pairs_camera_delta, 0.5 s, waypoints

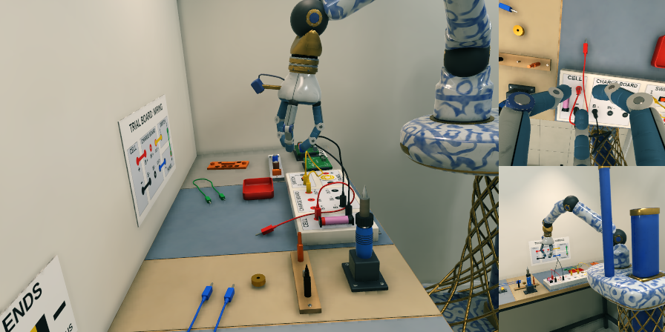R 95 -49 825, -9 95 30, 39 -24 89, 31, tips 0 -23 147, 20 11 146, -21 12 146. Base. Camera 1234, -8 -95 -31

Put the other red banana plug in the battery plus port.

position x=-49 y=+72 z=+23 rotation rx=+6.3 ry=-41.9 rz=+0.6 grip=-1 thumb thumb_x=+0 thumb_y=+0 thumb_z=+0 index index_x=+0 index_y=+0 index_z=+0 middle middle_x=+0 middle_y=+0 middle_z=+0 | base forward=+0 left=+0 turn_left=+0.0
